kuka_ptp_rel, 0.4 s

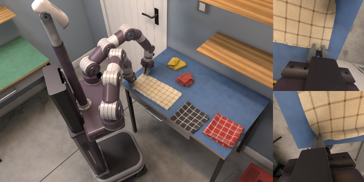R joints -58 52 20 78 -6 28 40, 312 195 774, 6 0 -100, 40 -91 3, 4. L joints 11 62 5 84 6 45 -169, 465 253 776, -24 -12 -96, -44 90 0, 20. Torso joints 677. Base. Camera -21 -922 2066, 20 62 -76, 91 -41 -9

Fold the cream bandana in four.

R: PTP_REL {A1 -0.10, A2 -0.23, A3 0.14, A4 0.17, A5 -0.88, A6 -0.29, A7 0.88}
R: GRIP(17.9)
L: PTP_REL {A1 0.23, A2 -0.01, A3 0.03, A4 0.01, A5 -0.33, A6 0.05, A7 0.06}
L: GRIP(28.5)
